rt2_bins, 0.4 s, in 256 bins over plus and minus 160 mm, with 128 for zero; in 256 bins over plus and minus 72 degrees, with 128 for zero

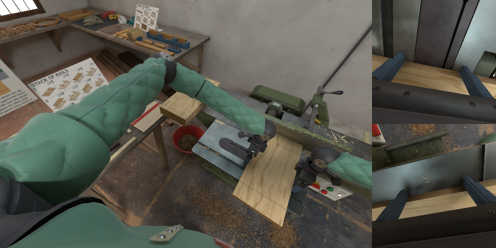R 549 -414 851, -1 -2 -100, -94 34 0, 110. L 629 -198 851, 0 1 -100, 94 -34 0, 110. Base. Head 16 49. Camera 136 14 1580, 63 18 -76, 27 -96 -1

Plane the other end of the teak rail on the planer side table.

0 134 145 128 128 128 128 1 134 145 128 128 128 128 0 128 128 128 128 128
